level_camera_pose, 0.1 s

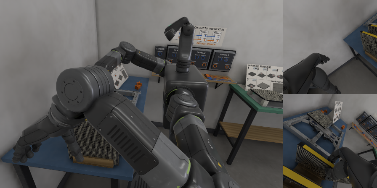R -175 412 644, -1 99 -10, 10 10 99, 10, tips 15 35 124, 23 60 125, 6 60 125, -10 40 63, -21 39 57. L -184 302 258, 0 100 0, 99 0 -13, 96, tips 15 12 123, 21 -106 124, 4 -106 125, -13 -107 122, -28 -104 102. Base. Camera 651, 3 44 90, 100 -7 0
R456603411499599490510510599010t500500500i500500500m500500500r500500500l500500500 L454576315500600500599500487096t500500500i500500500m500500500r500500500l500500500 B500500500

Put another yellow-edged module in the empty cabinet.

R456597411499599489510511599000t504530486i497485494m499486494r500500498l500500498
